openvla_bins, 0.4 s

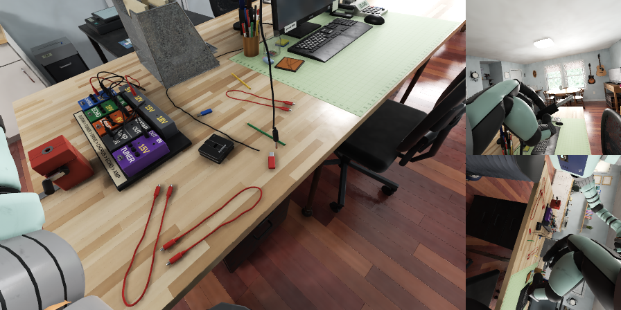R 497 71 151, 20 -17 97, -98 -6 19, 14, tips 14 21 90, 14 58 92, 5 37 62. L 76 -377 158, 84 14 52, -7 99 -14, 3, tips 14 -28 90, 16 -48 91, 6 -38 53. Base. Head 28 38. Camera 484, -11 -64 -76

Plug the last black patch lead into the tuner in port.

128 128 128 128 128 128 43 128 128 128 128 128 128 128 128 128 126 173 88 131 145 148 0 128 128 128 128 128 128 128 128 128 128 128 128 128 128
